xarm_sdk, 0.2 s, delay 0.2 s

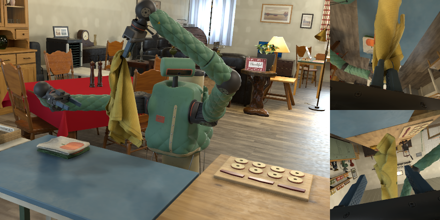R 738 -247 297, 1 97 -26, -100 1 0, 79. L 761 67 583, 0 -42 -91, 100 -1 0, 7. Base. Camera 2073 886 746, -88 -41 -25, -44 90 6
right.set_servo_cartesian([738.1, -247.2, 296.5, -179.1, 75.0, -89.5])
right.set_gripper_position(610)
left.set_servo_cartesian([760.9, 66.5, 582.7, -179.9, 24.9, 89.8])
left.set_gripper_position(51)
base.move(0.0, 0.0, 0.0)

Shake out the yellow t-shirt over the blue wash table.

right.set_servo_cartesian([738.2, -247.3, 296.5, -179.1, 75.0, -89.5])
left.set_servo_cartesian([761.0, 66.4, 582.9, -179.8, 24.9, 89.7])
left.set_gripper_position(50)
base.move(0.2, 0.1, 0.0)
